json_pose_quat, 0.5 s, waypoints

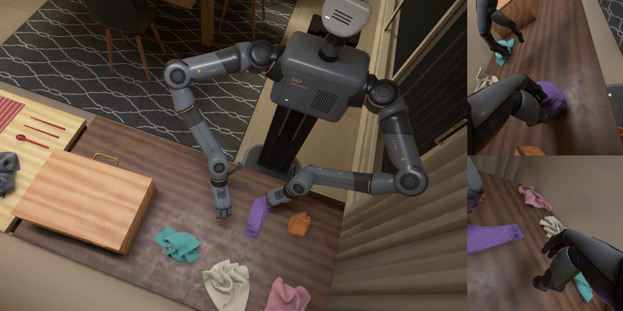R 507 -168 900, 2 1 -100, 87 50 2, 52, tips 17 13 124, 27 81 125, 6 81 125, -16 81 121. L 386 30 862, -14 21 -97, -52 82 25, 0, tips 18 -39 123, 24 -57 123, 6 -52 126, -13 -48 121. Base. Camera 861 -95 2074, -45 -9 -89, -34 94 8
{"right": {"position": [0.507, -0.168, 0.900], "rotation": [0.007, 0.501, 0.865, 0.008], "gripper": 0.052, "thumb": [0.017, 0.013, 0.124], "index": [0.027, 0.081, 0.125], "middle": [0.006, 0.081, 0.125], "ring": [-0.016, 0.081, 0.121]}, "left": {"position": [0.386, 0.030, 0.862], "rotation": [0.036, 0.279, -0.952, -0.120], "gripper": 0.000, "thumb": [0.018, -0.039, 0.123], "index": [0.024, -0.057, 0.123], "middle": [0.006, -0.052, 0.126], "ring": [-0.013, -0.048, 0.121]}, "base": [0.000, 0.000, 0.000]}

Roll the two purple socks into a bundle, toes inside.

{"left": {"position": [0.401, 0.006, 0.854], "rotation": [0.068, 0.272, -0.932, -0.228], "thumb": [0.021, -0.068, 0.109], "index": [0.023, -0.045, 0.119], "middle": [0.006, -0.038, 0.119]}}
